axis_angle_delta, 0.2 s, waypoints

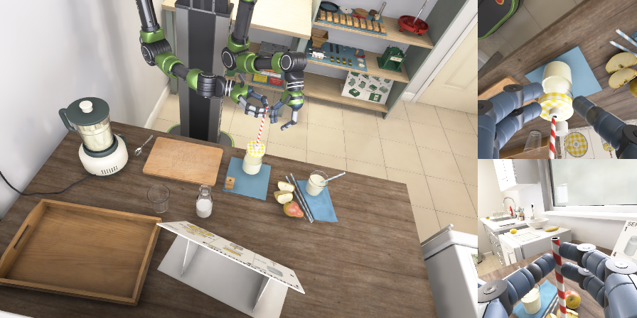R 439 340 338, 61 79 2, 79 -61 -1, 3, tips 0 -10 145, 12 10 147, -12 10 146. L 358 417 218, 26 -22 -94, 64 77 0, 30, tips 0 24 145, 12 -23 146, -12 -23 147. Base. Camera 1220 289 1010, -63 0 -78, -15 98 12

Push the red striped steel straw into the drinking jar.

right position: 0.1 0.1 -0.2; rotation: -0.37 0.92 0.09 0.3; gripper: 0.0; thumb: 0.0 1.0 -0.4; index: 0.0 -0.9 -0.4; middle: 0.0 -0.8 -0.3
left position: 0.0 0.0 0.0; rotation: 0.09 0.49 -0.86 0.6; gripper: 3.0; thumb: 0.0 0.0 0.0; index: 0.0 0.0 0.0; middle: 0.0 0.0 0.0
base: 0.0 -0.1 0.0
